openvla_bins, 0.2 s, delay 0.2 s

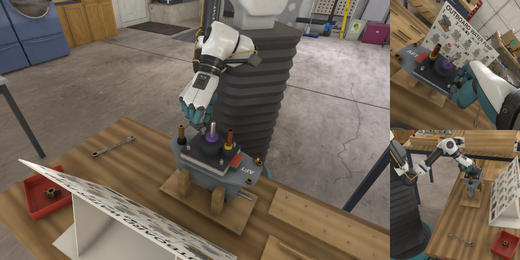R 19 -9 576, -1 79 61, -51 52 -69, 2, tips 19 34 106, 18 58 107, 7 44 64, -10 42 57, -22 41 52. Base. Camera 562, 1 -79 -61

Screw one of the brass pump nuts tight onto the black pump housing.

128 131 131 128 128 128 0 128 128 128 128 128 128 128 128 128 128 128 128 128 128 128 128 128 128
